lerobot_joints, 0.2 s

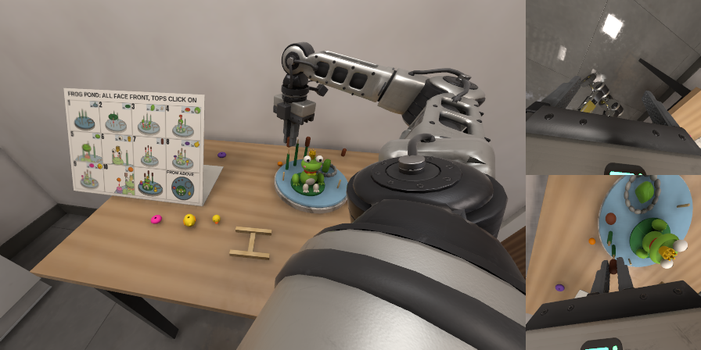R joints 68 96 -57 100 -86 100 -69, 325 -514 136, 0 0 -100, -96 28 0, 14. L joints 100 71 -89 115 -83 98 -91, 380 311 133, 0 0 -100, 70 -71 0, 110. Torso joints 326. Base. Head -53 39. Camera 91 -68 409, 46 -62 -63, -80 -60 0
{"right_j1.pos": 67.6, "right_j2.pos": 95.9, "right_j3.pos": -57.3, "right_j4.pos": 100.0, "right_j5.pos": -85.8, "right_j6.pos": 99.9, "right_j7.pos": -68.8, "right_grip.pos": 13, "left_j1.pos": 100.1, "left_j2.pos": 71.1, "left_j3.pos": -89.3, "left_j4.pos": 115.5, "left_j5.pos": -82.7, "left_j6.pos": 97.7, "left_j7.pos": -90.6, "left_grip.pos": 100, "t1.pos": 325.5, "forward.pos": 0.0, "left.pos": 0.0, "turn_left.pos": 0.0, "pan.pos": -53.1, "tilt.pos": 39.4}

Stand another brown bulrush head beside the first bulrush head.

{"right_j1.pos": 67.4, "right_j2.pos": 95.7, "right_j3.pos": -57.4, "right_j4.pos": 100.5, "right_j5.pos": -86.6, "right_j6.pos": 99.8, "right_j7.pos": -68.2, "right_grip.pos": 6, "left_j1.pos": 100.1, "left_j2.pos": 71.1, "left_j3.pos": -89.3, "left_j4.pos": 115.5, "left_j5.pos": -82.7, "left_j6.pos": 97.7, "left_j7.pos": -90.6, "left_grip.pos": 100, "t1.pos": 325.5, "forward.pos": 0.0, "left.pos": 0.0, "turn_left.pos": 0.0, "pan.pos": -53.0, "tilt.pos": 39.4}
